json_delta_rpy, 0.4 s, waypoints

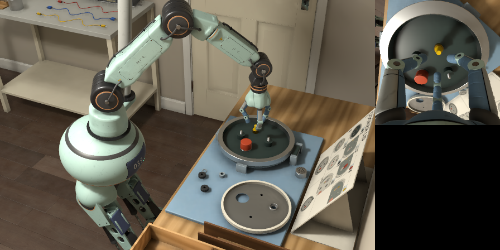R 463 247 947, 0 0 -100, 100 -3 0, 46, tips 0 -32 146, 26 15 146, -26 15 147. Base. Camera 844 -1206 2045, -34 73 -60, 92 40 -3

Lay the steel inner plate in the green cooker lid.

{"arm": {"position": {"x": 34.1, "y": -111.5, "z": 7.1}, "rotation": {"roll": -0.2, "pitch": 0.0, "yaw": 10.2}, "grip": 1.00, "thumb": {"thumb_x": 0.0, "thumb_y": -50.2, "thumb_z": 0.3}, "index": {"index_x": 42.8, "index_y": 25.0, "index_z": 0.8}, "middle": {"middle_x": -44.6, "middle_y": 25.6, "middle_z": 0.4}}}
